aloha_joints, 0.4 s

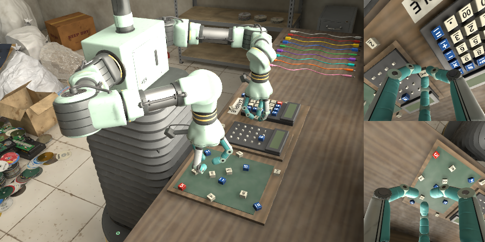R joints 115 53 -107 105 -110 108 104, 473 -300 139, 0 0 -100, -1 100 0, 26, tips 0 -21 133, 18 10 133, -18 10 133. L joints 83 26 -77 101 -139 125 116, 489 93 55, 0 0 -100, 7 100 0, 15, tips 0 13 145, 15 -8 146, -16 -8 146. Torso joints 317. Base. Camera 769 -892 744, -43 70 -57, 88 47 -8
[1.444, 0.450, -1.348, 1.757, -2.418, 2.182, 2.021, 0.11, 0.000, 0.013, 0.145, 0.015, -0.008, 0.146, -0.016, -0.008, 0.146, 2.003, 0.925, -1.874, 1.829, -1.917, 1.880, 1.823, 0.18, 0.000, -0.021, 0.133, 0.018, 0.010, 0.133, -0.018, 0.010, 0.133, 0.317, 0.000, 0.000, 0.000]

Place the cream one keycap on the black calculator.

[1.528, 0.400, -1.442, 1.774, -2.294, 2.078, 1.516, 0.00, 0.000, 0.010, 0.144, 0.010, -0.007, 0.144, -0.010, -0.006, 0.144, 2.003, 0.925, -1.874, 1.828, -1.917, 1.880, 1.823, 0.18, 0.000, -0.021, 0.133, 0.018, 0.011, 0.132, -0.018, 0.011, 0.132, 0.317, 0.000, 0.000, 0.000]
